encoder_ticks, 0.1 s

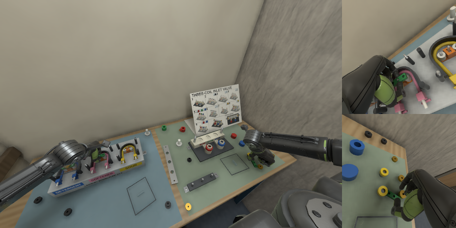R joints 77 95 -111 108 52 -84 139, 243 -592 869, -1 0 -100, -41 -91 0, 13, tips 17 27 107, 17 67 108, 6 43 74, -10 40 66, -22 39 60. L joints 62 45 -74 103 39 -71 61, 541 181 924, 0 0 -100, -100 1 0, 3, tips 18 -33 106, 18 -58 108, 7 -45 65, -10 -42 58, -22 -41 52. Torso joints 472. Base. Camera 103 -34 1454, 73 -30 -61, -37 -93 0
2921,3127,789,3274,2639,1090,3630,13,17,27,107,17,67,108,6,43,74,-10,40,66,-22,39,60,2757,2556,1209,3222,2487,1243,2737,3,18,-33,106,18,-58,108,7,-45,65,-10,-42,58,-22,-41,52,472,0,0,2048

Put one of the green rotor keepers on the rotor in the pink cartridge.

2901,3106,768,3250,2634,1134,3655,13,17,27,107,17,67,108,6,44,74,-10,40,66,-21,39,60,2764,2559,1188,3219,2487,1256,2748,3,18,-32,106,18,-57,108,7,-45,65,-10,-42,58,-21,-41,52,472,0,0,2048
